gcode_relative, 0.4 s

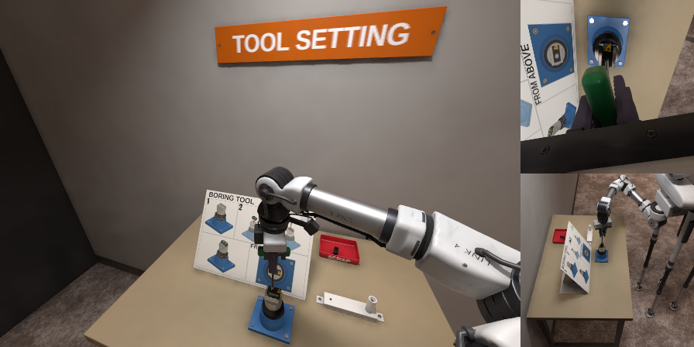R 624 -8 228, 0 0 -100, -100 -4 0, 17. Base. Camera 262 5 640, 91 5 -41, 5 -100 0

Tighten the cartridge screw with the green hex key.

G91 G1 X-0.2 Y-0.1 Z1.6 A0.0 B0.0 C25.3 S0.0
